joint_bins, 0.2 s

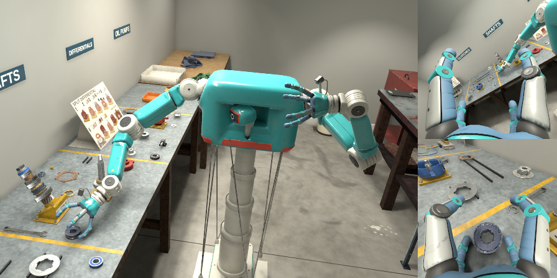R joints 22 56 -45 66 -19 -36 -119, 553 -624 50, 76 -49 -43, -64 -42 -64, 102, tips 0 -57 124, 58 0 123, 0 58 123, -57 0 123. L joints 54 41 -3 108 -66 71 -104, 417 116 566, 2 -99 -14, -99 -4 12, 126, tips 0 73 123, 73 0 123, 0 -73 123, -73 0 123. Torso joints 559. Base. Camera 1548 -7 957, -90 -10 -43, -14 99 6

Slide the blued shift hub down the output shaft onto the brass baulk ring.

129 125 128 122 124 131 130 207 128 128 128 128 128 128 128 128 128 128 128 128 128 128 128 128 128 128 128 255 128 128 128 128 128 128 128 128 128 128 128 128 128 128 128 128
